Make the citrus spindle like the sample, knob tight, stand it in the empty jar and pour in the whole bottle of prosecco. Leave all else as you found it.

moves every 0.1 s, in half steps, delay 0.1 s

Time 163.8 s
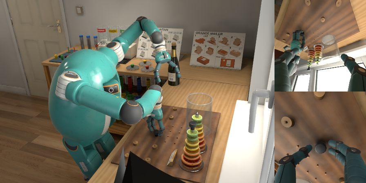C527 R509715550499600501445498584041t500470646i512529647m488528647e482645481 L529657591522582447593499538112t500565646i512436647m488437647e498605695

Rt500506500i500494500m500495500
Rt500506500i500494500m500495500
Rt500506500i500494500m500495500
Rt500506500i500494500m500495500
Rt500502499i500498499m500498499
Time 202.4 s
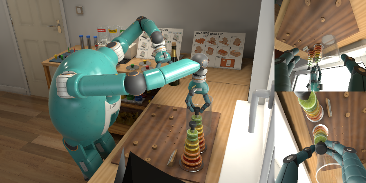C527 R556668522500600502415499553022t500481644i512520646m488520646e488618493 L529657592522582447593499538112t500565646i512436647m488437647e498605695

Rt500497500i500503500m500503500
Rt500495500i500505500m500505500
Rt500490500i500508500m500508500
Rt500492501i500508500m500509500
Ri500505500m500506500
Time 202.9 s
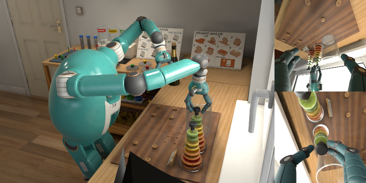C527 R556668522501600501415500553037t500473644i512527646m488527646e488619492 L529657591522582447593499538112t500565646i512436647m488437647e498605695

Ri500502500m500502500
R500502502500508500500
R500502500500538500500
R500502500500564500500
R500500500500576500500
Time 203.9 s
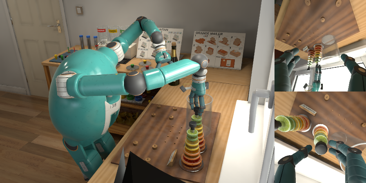C527 R556668522500600501484499599044t500469645i512530646m488530646e487618492 L529657591522582447593499538112t500565646i512436647m488437647e498605695

hold
hold
R500502500500498498500
R500502500500500496500
R498500498503500490500
R496498498503500484500
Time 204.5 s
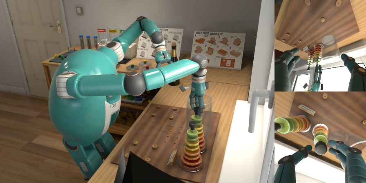C527 R556668522502600501486499599044t500469645i512530646m488530646e487618491 L529657591522582447593499538112t500565646i512436647m488437647e498605695

R494498497504500476500
R494498499505500470500
R494498499505500468500
R494498499507500468500
R494498499506500474500
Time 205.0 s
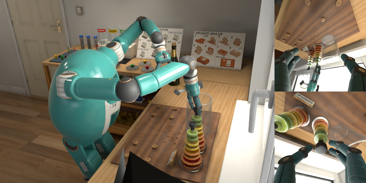C527 R555667522525597504486499599044t500469645i512530646m488530646e480618477 L529657591522582447593499538112t500565646i512436647m488437647e498605695

R496498500504500480500
R498500500501498488500
hold
R500500500500500498500
hold
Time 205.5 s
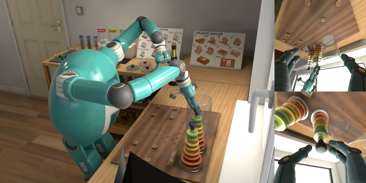C527 R555667522540591507485499599044t500469645i512530646m488530646e474620470 L529657591522582447593499538112t500565646i512436647m488437647e498605695

hold
hold
hold
L500500498
L501502494498500500500
L503502492
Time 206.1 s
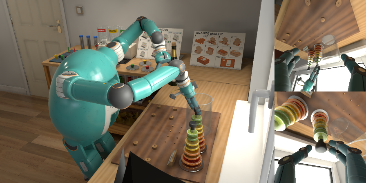C527 R555667522541591507485499599044t500469645i512530646m488530646e474620469 L529657591522582447593499538112t500565646i512436647m488437647e498605695

L503504490496500500500
L503504486496500498500
L503504484494500497500e512512495
L504504480492500497500
L502506480492500499500
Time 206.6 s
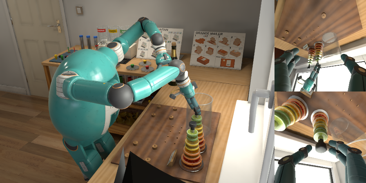C527 R555667522540591507485499599044t500469645i512530646m488530646e474620469 L530658587523579444593500538112t500565646i512436647m488437647e500606693

L502504476492502499500
L500504474490502499500e516516495
L501504470488502499500e521524494
L501504470484500501500e518524496
Re502502500 L499502468482500500500e516526495
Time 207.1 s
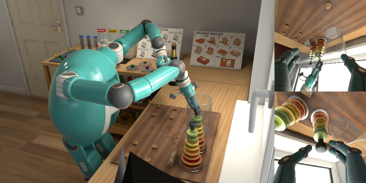C527 R555667522541591507485499599044t500469645i512530646m488530646e474619469 L530659580523574436593503536112t500565646i512436647m488437647e504610691

L495500465482502500500e517530493
L493498465480502502500e514532495
L495498465478502504500e514538497
L495496467476500504500e512544497
L493494467475500506500e512550499
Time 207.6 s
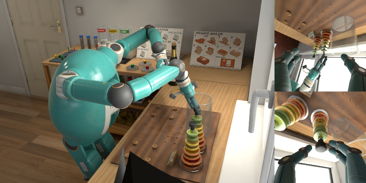C527 R555667522540591507485499599044t500469645i512530646m488530646e474619470 L529658570520561423593512534112t500565646i512436647m488437647e509618690

L492486471473500506500e506548503
L494488475471498506500e502552504
L496482480469498507500e497556506
L497476484467498507500e491558509
L501480490467496509500e487562511
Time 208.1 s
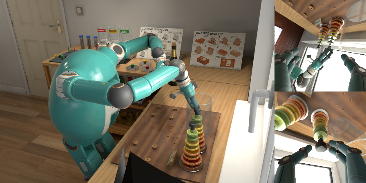C527 R555666522541591507485499599044t500469645i512530646m488530646e474619469 L527654563517540410592527530112t500565646i512436647m488437647e510632690

L504472498465494507500e479562512
L507474509465492507500
L511472517465490507500
L514472525465488507500
L517474536467488507500
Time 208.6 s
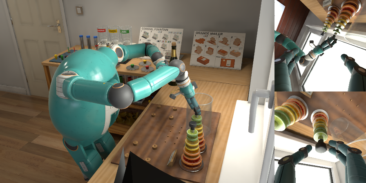C527 R555667522540591507485499599044t500469645i512530646m488530646e474620470 L529645565522511403587543525112t500565646i512436647m488437647e504648694

L520476544469486505500e446556521
L522478552470484503500e440554521
L519480562472484502500
L518484570474484502500
L518488576478482500500
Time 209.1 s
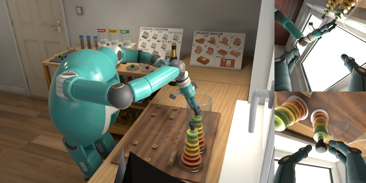C527 R555667522540591507485499599044t500469645i512530646m488530646e474620470 L535638579535486407582553522112t500565646i512436647m488437647e489662700

L515492580480480498500
L511494583484480497500
L507496585488480495500
L501500584490480495500e410512514
L497502586495480494500e407512510
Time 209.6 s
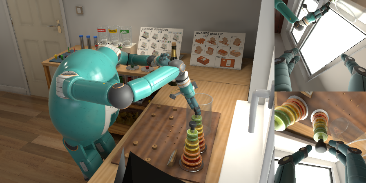C527 R555667522541591507485499599044t500469645i512530646m488530646e474620470 L539636602550472418579555529112t500565646i512436647m488437647e466668707

L494502588499480492500e407504508
L492504594501478490500e405498502
L489506605503474486500e396502493
L484510617508472483500e389504484
L480518621513470483500e390504476
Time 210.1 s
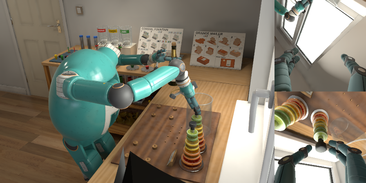C527 R555666522541591507485499599044t500469645i512530646m488530646e474619469 L537637629563467430576547546112t500565646i512436647m488437647e440668709

L472522616517468483500e396502467
L465524609519470488500e403500462
L459528601523472492500e407494460
L456528593526476496500e415492459
L453528584526478500500e423488457
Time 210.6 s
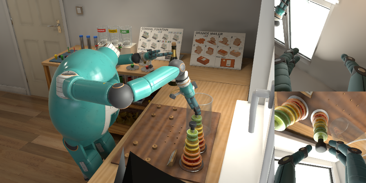C527 R555666522541591507485499599044t500469645i512530646m488530646e474620470 L529644659577471443564527572112t500565646i512436647m488437647e412667701

L449528578526478502500e429480458
L448526570526480504500e439476461
L451522562524484506500e445478463
L453520556521486508500e455480466
L456518548517486508500e459482466
